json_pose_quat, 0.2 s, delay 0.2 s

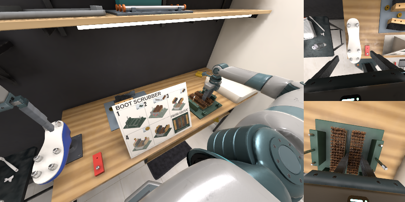R 369 -734 36, 0 0 -100, -6 -100 0, 44. L 469 200 290, 0 0 -100, 0 -100 0, 128. Base. Camera 121 -48 591, 60 -41 -69, -57 -83 0
{"right": {"position": [0.369, -0.734, 0.036], "rotation": [0.002, -1.000, 0.029, -0.001], "gripper": 0.044}, "left": {"position": [0.469, 0.200, 0.290], "rotation": [0.001, -1.000, 0.000, 0.001], "gripper": 0.128}, "base": [0.000, 0.000, 0.000]}

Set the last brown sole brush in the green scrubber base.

{"right": {"position": [0.370, -0.734, 0.035], "gripper": 0.054}}
